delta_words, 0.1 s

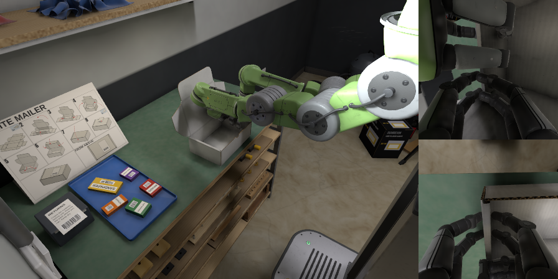R 112 679 963, -13 99 10, -60 0 -80, 10, tips 18 -13 144, 18 13 145, -18 13 145, -18 -13 144. L 50 648 995, 36 74 57, -50 67 -55, 0, tips 19 -13 138, 18 -21 149, -18 -17 150, -18 -9 139. Base. Camera 727, -2 62 78, 100 4 0

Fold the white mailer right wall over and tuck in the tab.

R left 2 down 3 away 2 tipaway 0 close 2t500502500i500500500m500500500r500501500 L right 3 down 16 near 2 tipnear 1t500506505i500521492m500526489r500502502 B500500500
